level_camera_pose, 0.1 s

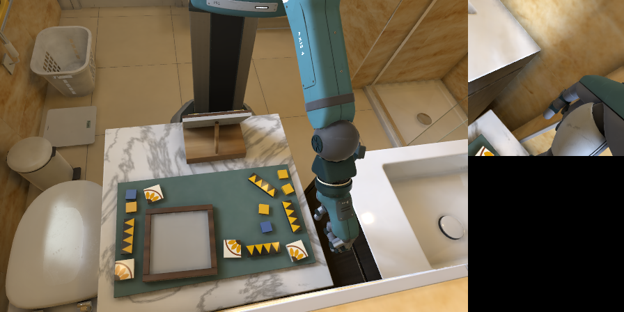R 259 593 155, -2 100 -2, 33 -1 -94, 38, tips 15 11 124, 16 83 125, 6 43 74. Base. Camera 822, 8 87 49, 100 -9 0
R565648289498600498533499406038t500500500i500500500m500500500 B500500500

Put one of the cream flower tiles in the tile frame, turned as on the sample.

R565653289498600498533499406038m500501500
